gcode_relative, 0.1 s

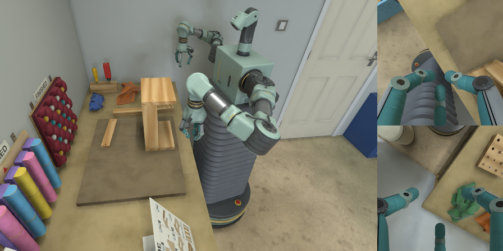R 155 -521 259, 0 0 -100, 99 -10 0, 75, tips 0 -45 146, 39 23 147, -40 23 146. L 382 274 295, 0 0 -100, 98 -18 0, 18, tips 0 17 146, 15 -9 147, -15 -8 147. Base. Camera 671 904 900, -30 -72 -63, -94 34 6

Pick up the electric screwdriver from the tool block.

T1 G91 G1 X0.0 Y0.0 Z0.0 A0.0 B0.0 C0.0 S75.5
T2 G91 G1 X0.0 Y0.0 Z0.0 A0.0 B0.0 C0.0 S18.0
M100 (base) -1.1 0.8 2.2
